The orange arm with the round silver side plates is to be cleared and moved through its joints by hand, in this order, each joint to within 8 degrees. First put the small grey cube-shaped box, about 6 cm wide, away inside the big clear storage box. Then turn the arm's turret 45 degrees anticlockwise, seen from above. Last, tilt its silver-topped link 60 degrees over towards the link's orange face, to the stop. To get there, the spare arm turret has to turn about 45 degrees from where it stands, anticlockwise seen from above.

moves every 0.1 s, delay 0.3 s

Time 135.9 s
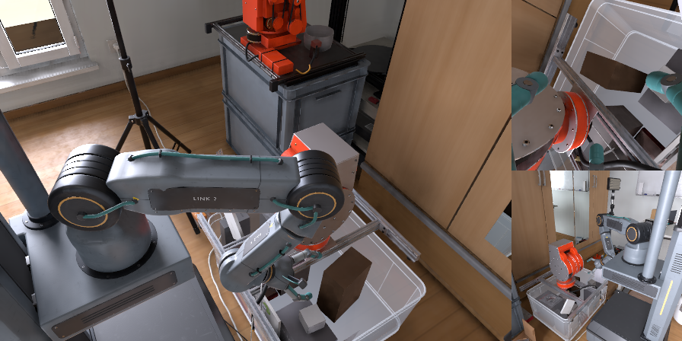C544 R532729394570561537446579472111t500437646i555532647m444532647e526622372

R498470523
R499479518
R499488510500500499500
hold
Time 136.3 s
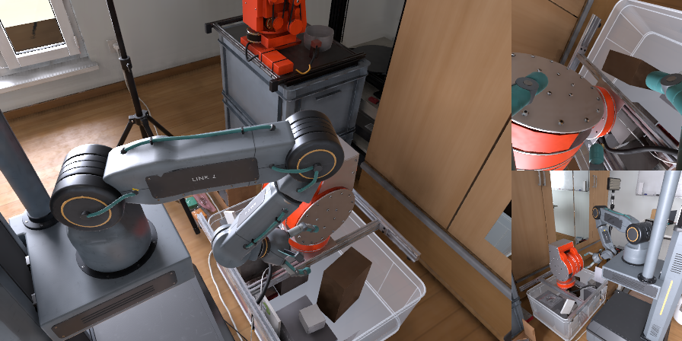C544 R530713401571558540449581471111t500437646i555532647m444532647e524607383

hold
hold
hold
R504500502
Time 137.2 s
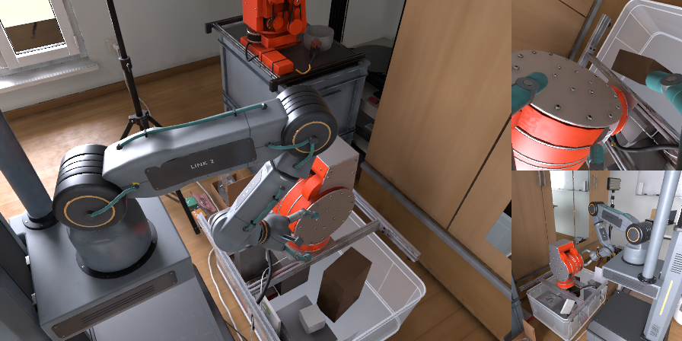C544 R530707407571558541450582472111t500437646i555532647m444532647e521601390

R537500493500490499500m507495502
R540499495500489499500m512492503
R541500497500490498500m516488504
R542499500500490498500m518486504
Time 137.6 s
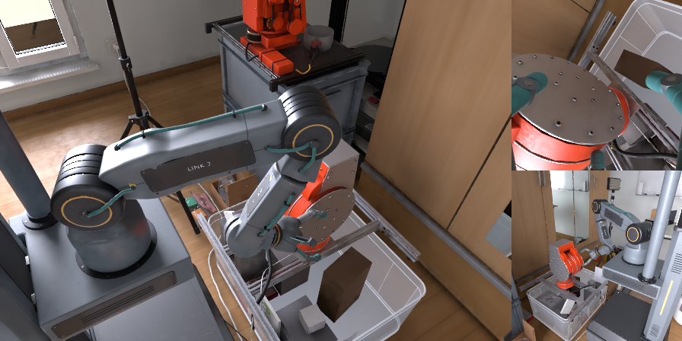C544 R537707407567558546452581468118t500437646i555532647m436538644e522597381

R542500503500491498500m519484504
R541500505500491498500m519483504
R537499507500492498500m519482503
R533499508501493498500m516483503
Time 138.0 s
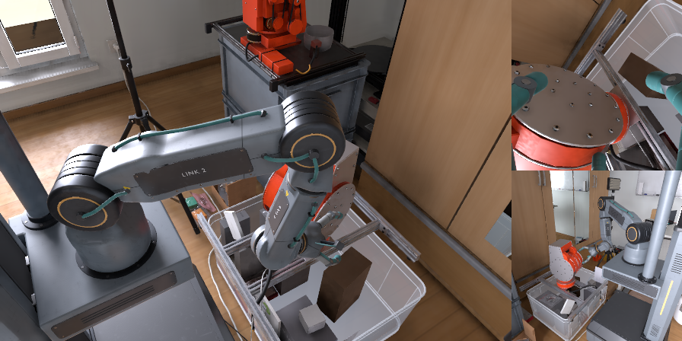C544 R547707405560558555456581462120t500437646i555532647m436541644e521592371

R526499508501495499500m512484502
R519499507501497499500
R512499505m502488501
Rm498490500
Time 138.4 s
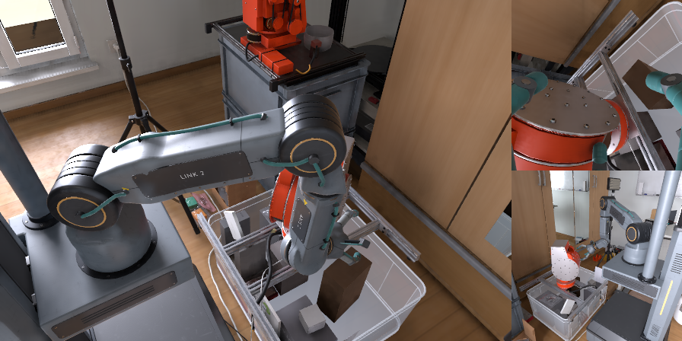C544 R560707407552558562462581456108t500437646i555532647m451533647e521592368

R503499503m495492500
Rm493493500
R501499503m491494500
Rm489494499
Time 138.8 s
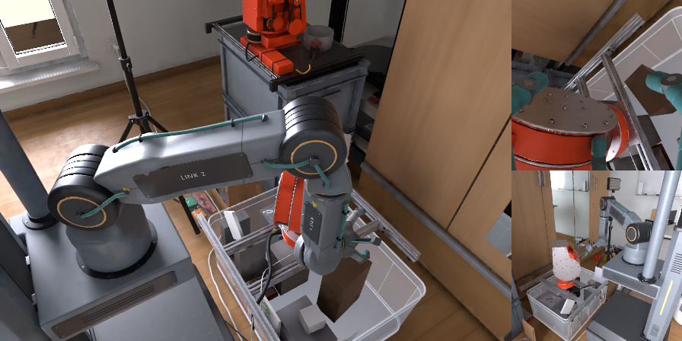C544 R565707408550558564464581454103t500437647i555532647m457528648e522593368

Rm487495499
Rm485495499
Rm484496499
Rm483497499
Rm482498498
Rm481498498
Rm481498498
R500497501m482498498
R501492497m483498498
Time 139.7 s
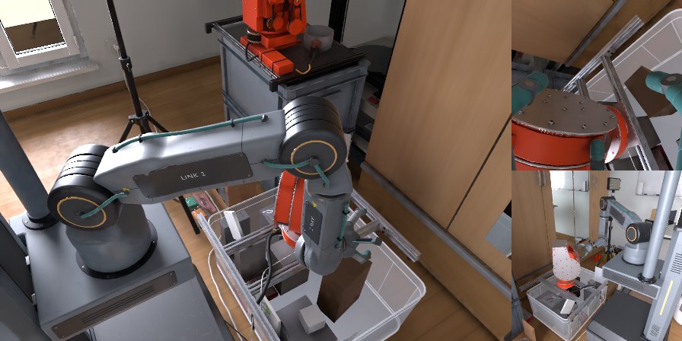C544 R565707408551558564464581454107t500437646i555532647m451529647e522592368

R501481493
R501468490500503499500
R500453495499505500500m500499500
R498442504498506502500m510502502
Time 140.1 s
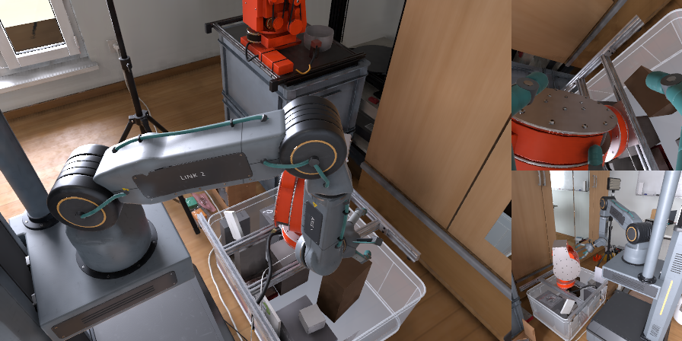C544 R565706407550558564464581454114t500437646i555532647m439531646e521592367

R497435515497507503500m513503502
R497432522497507504500
R496432525496508505500m506501501
R496432528496508506500
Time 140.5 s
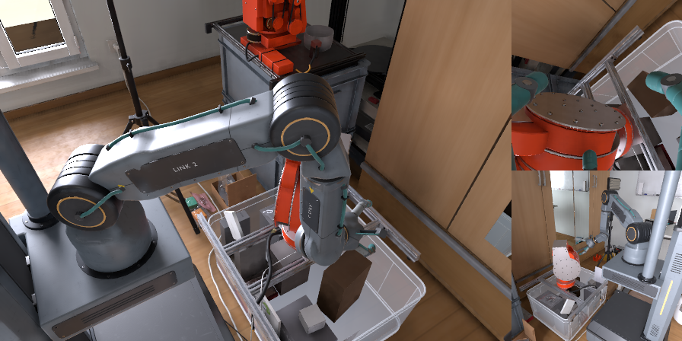C544 R565693405553559561462581455117t500437646i555532647m434529645e516579367

R496434532495508507500
R496438539494508508500
R496445547493508509500
R494453555491509509500
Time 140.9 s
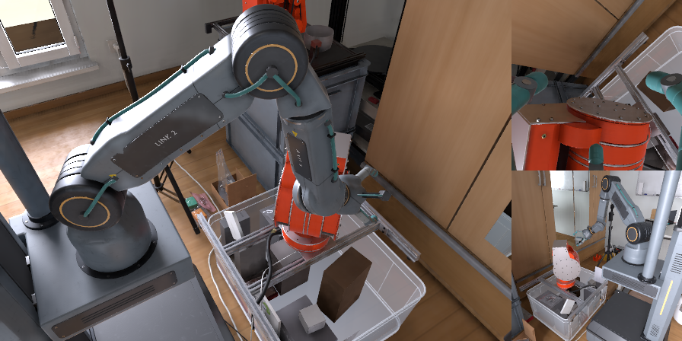C544 R564671413555564554454577456111t500437646i555532647m444531647e502558376

R495463561490511507500
R495472566488514503500
R494482564489514500500
R494490556491513497500
